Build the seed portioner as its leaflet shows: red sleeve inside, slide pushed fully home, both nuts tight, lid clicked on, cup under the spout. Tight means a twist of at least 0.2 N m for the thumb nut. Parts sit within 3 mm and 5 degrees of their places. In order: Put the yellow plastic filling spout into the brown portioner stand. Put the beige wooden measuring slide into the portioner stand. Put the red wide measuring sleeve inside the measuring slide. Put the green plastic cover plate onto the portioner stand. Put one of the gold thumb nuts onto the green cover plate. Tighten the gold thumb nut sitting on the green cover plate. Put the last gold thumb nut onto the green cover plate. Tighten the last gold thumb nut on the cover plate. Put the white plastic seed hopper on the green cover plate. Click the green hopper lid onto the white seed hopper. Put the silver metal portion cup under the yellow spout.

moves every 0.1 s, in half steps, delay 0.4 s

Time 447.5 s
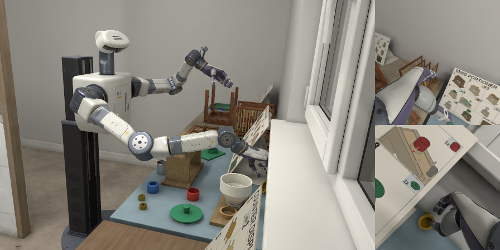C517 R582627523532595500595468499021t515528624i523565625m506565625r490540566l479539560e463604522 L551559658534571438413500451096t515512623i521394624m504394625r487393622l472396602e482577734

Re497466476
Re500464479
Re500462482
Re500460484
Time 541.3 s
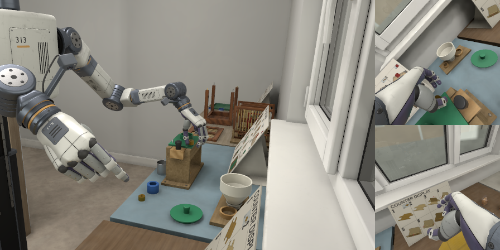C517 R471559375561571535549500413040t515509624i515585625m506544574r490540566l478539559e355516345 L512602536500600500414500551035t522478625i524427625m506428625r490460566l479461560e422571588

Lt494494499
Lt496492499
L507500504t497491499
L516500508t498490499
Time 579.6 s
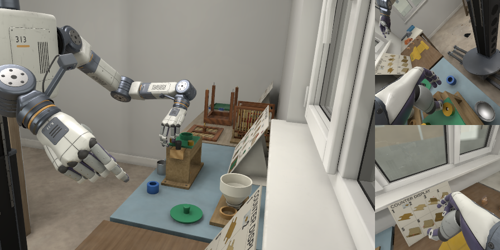C517 R471559375561571535549500413040t515509624i515585625m506544574r490540566l478539559e355516345 L487602535500600500544500590036t509478624i524427626m506427626r490460566l479461560e431561592

L512502529t502506501
L520502526t501509501
L527502517t498511502
L532502508t495512502
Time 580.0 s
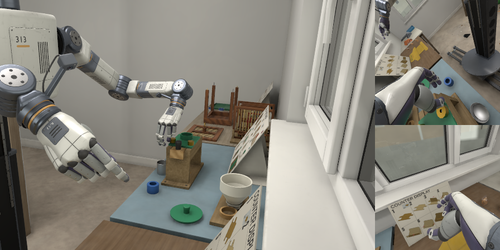C517 R471559375561571535549500413040t515509624i515585625m506544574r490540566l478539559e355516345 L484602538500600500544500590031t514474624i524427626m506427626r490460566l479461560e427560595

L525502500t492511501
Lt490506500
Lt490501499
Lt494497499
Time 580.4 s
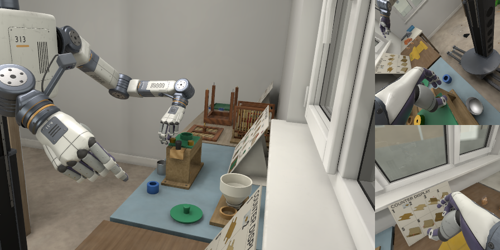C517 R471559375562571535549500413040t515509624i515585625m506544574r490540566l478539559e355516345 L486602542500600500544500590034t523476625i524427626m506427626r490460566l479461560e428559596

Lt496494499
L503500506t498492499
L510498519t499490499
L514498521500496500500t500490499
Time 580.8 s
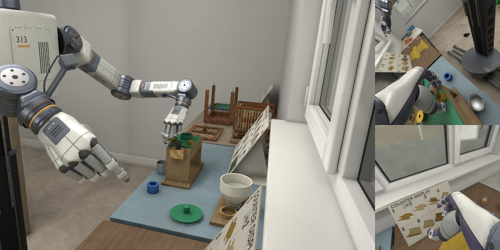C517 R471559375561571535549500413040t515509624i515585625m506544574r490540566l478539559e355516345 L489602542500600500544500590045t514488625i524427626m506427626r490460566l479461560e430559594

L509498514500490500500t502494500
L502500505500466500500t503499501
L499500502501434498500t503501501
L497500501500408500500t502502500
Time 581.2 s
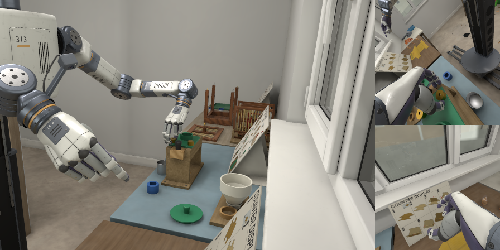C517 R471559375561571535549500413040t515509624i515585625m506544574r490540566l478539559e355516345 L490602544500600500544500590038t511480624i524427626m506427626r490460566l479461560e430559594

L497500501500398500500
L498500499500400500500e423500534
L501500498501400498500
L502500496501398498500e436518509
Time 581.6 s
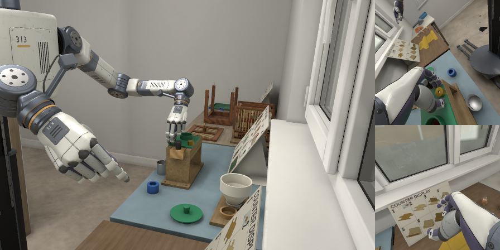C517 R471559375561571535549500413040t515509624i515585625m506544574r490540566l478539559e355516345 L491602545500600500513500599035t514478625i524427626m506427626r490460566l479461560e425559598

L501500498500398500500
L498500499498398499500e453558466
L500500500501398498500
L500500500501398498500
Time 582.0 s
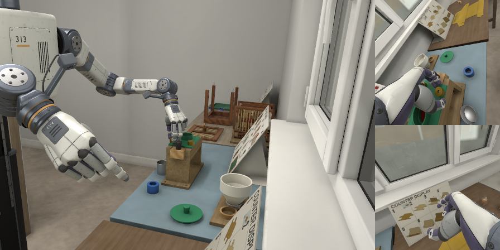C517 R471559375561571535549500413040t515509624i515585625m506544574r490540566l478539559e355516345 L490602546499600501447499585036t515479624i524427626m506428625r490460566l479461560e410558605

L503500499503398499500
L501500498502418501500
L499500497502454501500
hold
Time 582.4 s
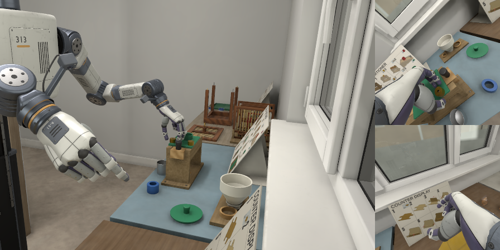C517 R471559375561571535549500413040t515509624i515585625m506544574r490540566l478539559e355516345 L490602545500600500404500530036t515479624i524427626m506427625r490460566l479461560e400568600

L500502500
hold
hold
hold
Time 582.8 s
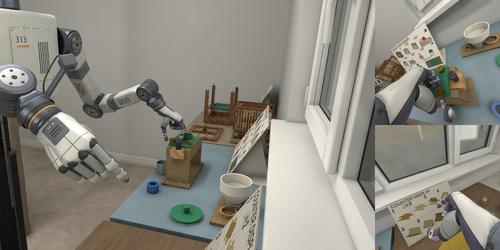C517 R471559375561571535549500413040t515509624i515585625m506544574r490540566l478539559e355516345 L491602545500600500401500484036t515479624i524427626m506427625r490460566l479461560e400580586

hold
Lt500495500i500506500m500505500
hold
Lt500495500i500507500m500506500
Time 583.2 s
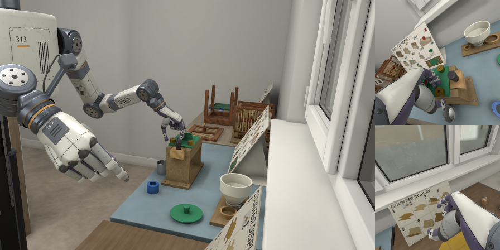C517 R471559375561571535549500413040t515509624i515585625m506544574r490540566l478539559e355516345 L491602545500600500401500484036t515479624i524427626m506427625r490460566l479461560e401580586

L502500501t500496500i500507500m500506500
Lt500496500i500507500m500506500
Lt500496500i500507500m500506500
Lt500495499i499504499m500503499
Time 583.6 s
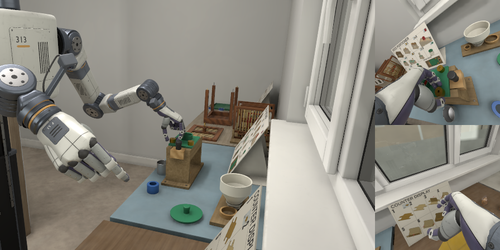C517 R471559375561571535549500413040t515509624i515585625m506544574r490540566l478539559e355516345 L491602545500600500401500484027t515475624i524433626m506432626r490460566l479461560e401580586

Lt501483495i498509496m499508496r500499498l500500498
Lt503471489i497514494m499513493r500500497l501500497
Lt503468487i497517493m499514493r500500497
Li497518493m500515493r500500497l501499497
Lr500500497
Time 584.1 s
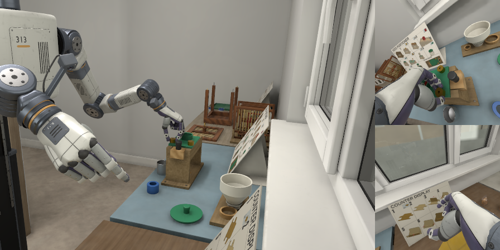C517 R471559375561571535549500413040t515509624i515585625m506544574r490540566l478539559e355516345 L491602545500600500401500484019t515472625i524439626m506437626r490460566l479461560e401580586

Lr500500497l500500498
Lr500500497l500500498
L500500500500502500500
Lt504469487r500499498l500499498
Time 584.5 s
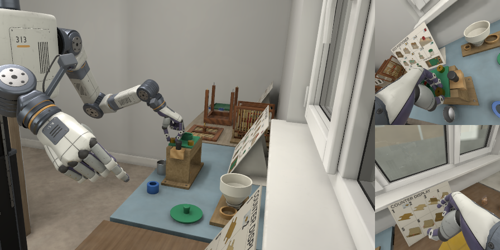C517 R471559375561571535549500413040t515509624i515585625m506544574r490540566l478539559e355516345 L491602545500600500401500484016t515470624i524439625m506438625r490460562l479460556e401580586

hold
L500500500500502500500
L500500500500506500500r499499499l500499498
L500500500500526500500
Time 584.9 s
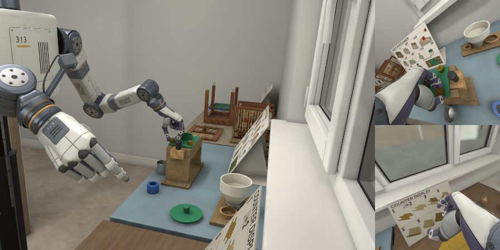C517 R471559375561571535549500413040t515509624i515585625m506544574r490540566l478539559e355516345 L491602545500600500401500485016t515470624i525440625m507438625r491460558l479460553e401580586

L500500500499546502500
L500500500499560502500r500499499
L500500500498562499500
L500500500498564499500
L500500500498564499500
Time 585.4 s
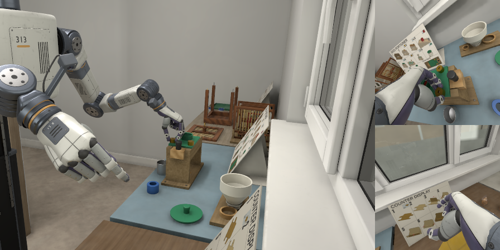C517 R471559375561571535549500413040t515509624i515585625m506544574r490540566l478539559e355516345 L491602545500600501400500492016t515470624i525440625m507438625r490458557l478458551e401578588

L500500500500562500500e520450538
L500500500500562500500
L500500500500562500500
L500500500499564502500e532470513
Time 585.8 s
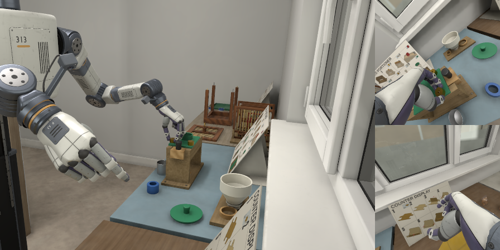C517 R471559375561571535549500413040t515509624i515585625m506544574r490540566l478539559e355516345 L491602545500600500406500533016t515470624i525440625m507438625r490458556l478458551e401569599

L500500500499564502500
L500500500500564500500
L500500500500562500500
L500500500500562500500
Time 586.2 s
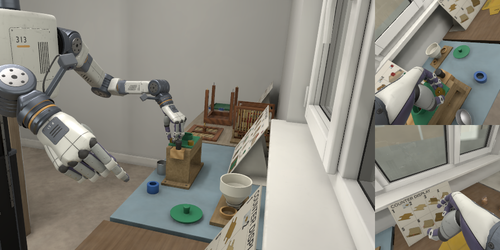C517 R471559375561571535549500413040t515509624i515585625m506544574r490540566l478539559e355516345 L491602545500600501429500570016t515470624i525440625m507438625r490458556l478458551e405559606

L500500500500562500500
L500500500500562500500
L500500500500562500500
L500500500500562500500
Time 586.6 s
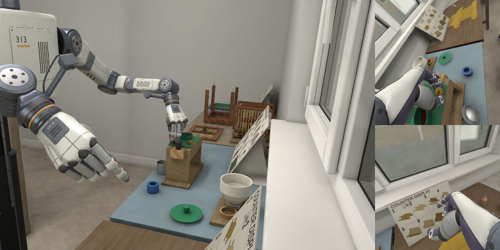C517 R471559375561571535549500413040t515509624i515585625m506544574r490540566l478539559e355516345 L491602545500600500465500594016t516470624i525439626m507438625r490458556l478458551e413556606

L500500500500564500500
L500500500499564502500
L501500498502562501500
L501498498502560501500
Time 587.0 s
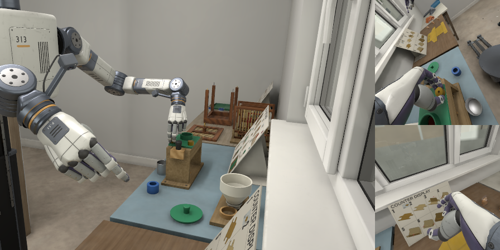C517 R471559375561571535549500413040t515509624i515585625m506544574r490540566l478539559e355516345 L491602545500600500507500600016t516470624i525440626m507438625r490458556l478458551e422557601

L501498498500562500500e547482475
L501498498500562500500e549464485
L501498498500562500500e549452490
L501498498500562500500e547452489
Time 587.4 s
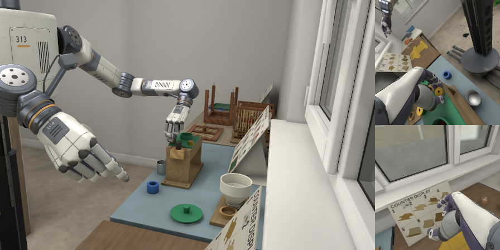C517 R471559375561571535549500413040t515509624i515585625m506544574r490540566l478539559e355516345 L491602545500600500549500587016t516470624i525440626m507438625r490458556l478458551e432557595

L501498498500562500500e543454487
L501498498500558500500e539456487
L501498498500538500500
hold
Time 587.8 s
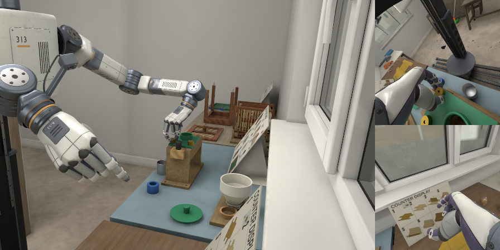C517 R471559375561571535549500413040t515509624i515585625m506544574r490540566l478539559e355516345 L491602545500600500581500558016t516470624i525439626m507438625r490458556l478458551e441551591

hold
hold
L500500500501496498500t501484495i498509497m499508497
L501500498501490498500t501500500i500501500m500501500e501488507
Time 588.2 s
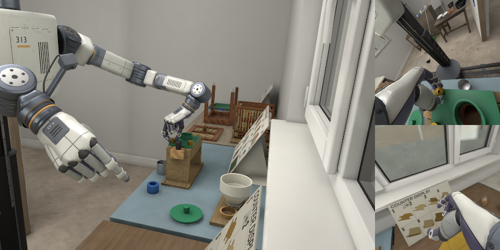C517 R471559375561571535549500413040t515509624i515585625m506544574r490540566l478539559e355516345 L491602545499600500597501524016t516470624i525439626m507438625r490458556l478458551e448543588

L501500498500470500500t500502500i500498500m500498500
L500500500500448500500t500504500i500496500m500496500e482484529
L499500502500420500500t499506499i500492499m500493499r500501502l500501501
L499500502500398500500t499505500i499492499r500503503l501503503
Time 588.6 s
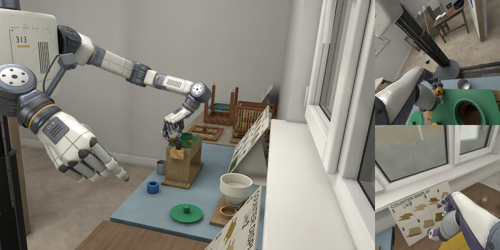C517 R471559375561571535549500413040t515509624i515585625m506544574r490540566l478539559e355516345 L491602546500600500597500525017t516471624i525439626m507438626r490458556l478458551e448543588

L499500502498386499500t499501500i499496500m500497500r500501506l501502505
L499500502498382499500i499500500r500501504
L499500502498380499500l500500502
L500500500500382500500r500500502l500500503
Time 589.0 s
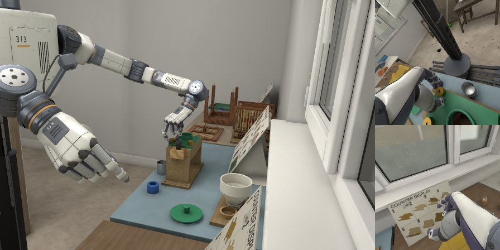C517 R471559375561571535549500413040t515509624i515585625m506544574r490540566l478539559e355516345 L491602545500600501579500562029t516476624i525432625m507432625r490458557l478459551e445540594

L498498499498396499500r500500502
L498498499499410497500r500500502
L499500502501420498500r500500502l500500502
L500502500500428500500r500500502
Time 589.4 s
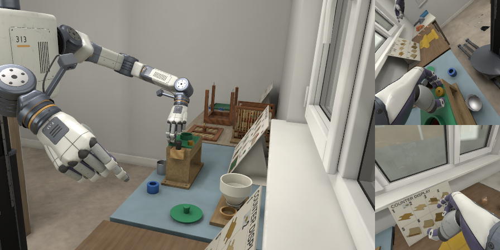C517 R471559375561571535549500413040t515509624i515585625m506544574r490540566l478539559e355516345 L491602546499600501509499600031t515476624i524430625m507430625r490460562l479461556e431535607

L499500497498434499500
L498500499498436499500
L498500499498446499500
hold
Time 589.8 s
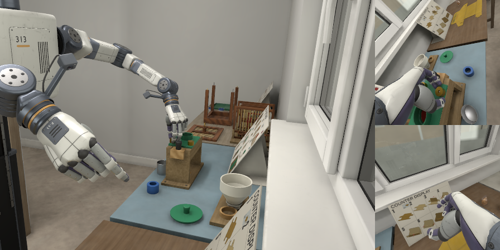C517 R471559375561571535549500413040t515509624i515585625m506544574r490540566l478539559e355516345 L491602546499600501450499586031t515476624i524430625m507430625r490460565l478461559e422525615

L503500499500490500500
hold
L502500501
hold
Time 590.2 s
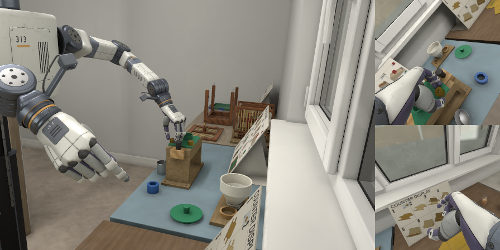C517 R471559375561571535549500413040t515509624i515585625m506544574r490540566l478539559e355516345 L490602545500600500420500560031t515476624i524430625m507430625r490460566l478461560e420522616

hold
Lt500497500i500503500m500504500
Lt500496500i500505500m500505500
L500500500t500496500m500505500
Lt500496500i500505500m500505500
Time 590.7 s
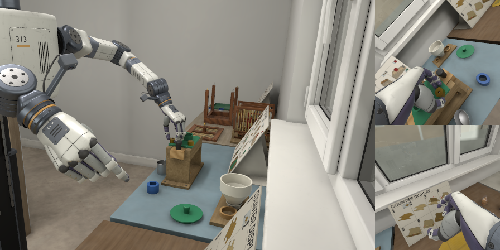C517 R471559375561571535549500413040t515509624i515585625m506544574r490540566l478539559e355516345 L491602545500600500419500559031t515476624i524430625m507430625r490460566l478461560e420522616

Lt500501500i500505500m500505500
Li500505500m500501500
Lt500496500i499501500m499503499
Lt501483495i498507497m499508496r500500498l501500498
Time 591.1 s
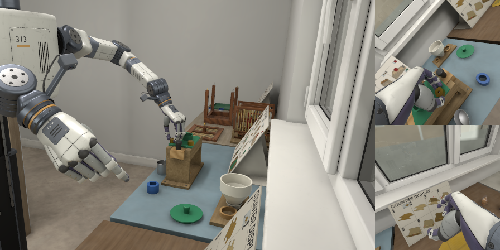C517 R471559375561571535549500413040t515509624i515585625m506544574r490540566l478539559e355516345 L491602545500600500419500559022t515473624i524435625m507435625r490460566l478461560e420522616

Lt502475492i498511496m499512495r500500497
Lr500500497l501500497
Li498511496m500512495r500500497
Lr500500497l500500498
Lr500500497l500500498
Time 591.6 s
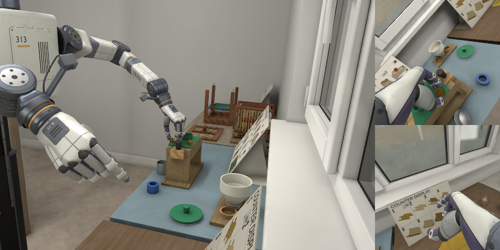C517 R471559375561571535549500413040t515509624i515585625m506544574r490540566l478539559e355516345 L491602545500600500419500559019t515472624i524438625m506438625r490460565l479461559e420522616

hold
L500500500500502500500r500499497l500499498
hold
L500500500500504500500l500499498
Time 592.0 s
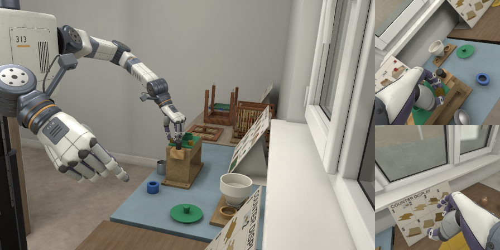C517 R471559375561571535549500413040t515509624i515585625m506544574r490540566l478539559e355516345 L491602545500600500419500559017t515471624i524439625m507438625r490460561l479461556e420522616

L500500500500520500500r499499498l500499498
L500500500500540500500
L500500500500554500500
L500500500500560500500r500498499l500499499
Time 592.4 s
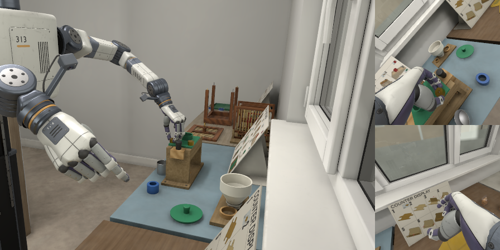C517 R471559375561571535549500413040t515509624i515585625m506544574r490540566l478539559e355516345 L491602545500600500420500560017t515471624i524439625m507438625r490459558l479460553e420522616

L500500500500560500500
L500500500500560500500t502476492i498512496m499512495
L500500500500558500500
L500500500498560499500t501476492
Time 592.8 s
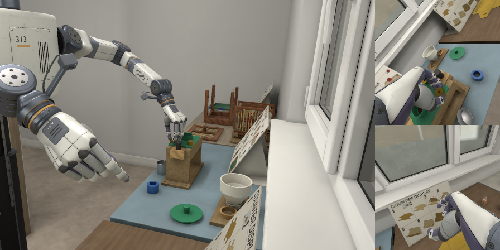C517 R471559375561571535549500413040t515509624i515585625m506544574r490540566l478539559e355516345 L491602545500600500435499576017t515471624i524439625m507438625r490459556l478459552e420523616

L500500500498560499500
L501500498500560500500
L501500498502558501500t501475491m499513495
L501500498500558500500t501472489i498514495m499514494
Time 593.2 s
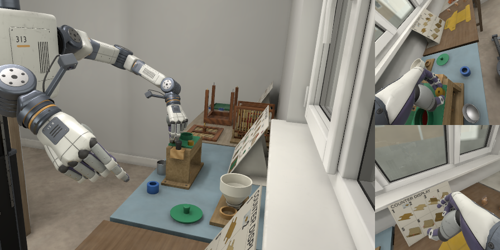C517 R471559375561571535549500413040t515509624i515585625m506544574r490540566l478539559e355516345 L491602545500600500471499596017t516471624i524439625m507438625r490457556l478458551e424528613

L500500500500558500500t502469487i497515494m499515493
L500500500500558500500i497515494
L501500498502560501500t501469487
L501500498503558499500
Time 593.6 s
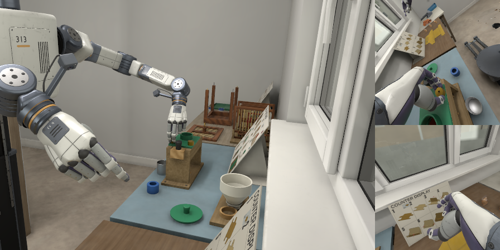C517 R471559375561571535549500413040t515509624i515585625m506544574r490540566l478539559e355516345 L491602545500600500512500599017t516471624i524439625m506439625r490457556l478458551e429535608

L501500498503558499500
L501500498500558500500
L501500498500560500500
L501500498501560498500e533500468
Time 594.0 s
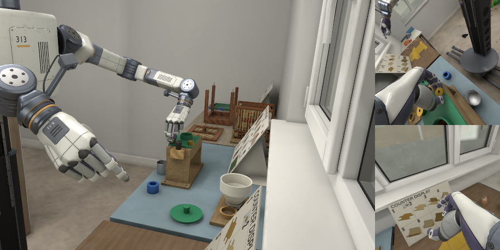C517 R471559375561571535549500413040t515509624i515585625m506544574r490540566l478539559e355516345 L491602545500600499551501586017t516470624i523439625m506439625r490457556l478458551e436540602

L501500498503558499500
L501500498503558499500
L501500498502558501500e529490472
L501500498500558500500e530476478
